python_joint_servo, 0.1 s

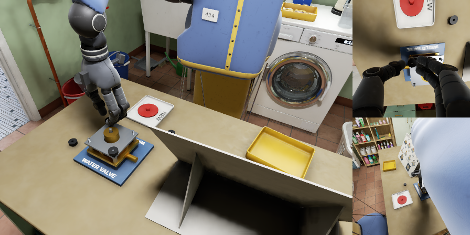R joints 122 39 -115 117 -75 20 92, 674 -196 107, 0 0 -100, 29 96 0, 25, tips 0 -25 176, 15 23 178, -15 23 178. Torso joints 580. Camera 1090 161 552, -71 -25 -66, -36 93 3
arm.servo_j([2.130, 0.681, -2.015, 2.050, -1.313, 0.341, 1.612])
arm.gripper.move(0.025)
arm.move_thumb(0.000, -0.025, 0.176)
arm.move_index(0.015, 0.023, 0.178)
arm.move_middle(-0.015, 0.023, 0.178)
torso.move(0.580)

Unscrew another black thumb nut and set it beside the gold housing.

arm.servo_j([2.110, 0.688, -1.991, 2.050, -1.331, 0.335, 2.028])
arm.gripper.move(0.026)
arm.move_index(0.015, 0.024, 0.178)
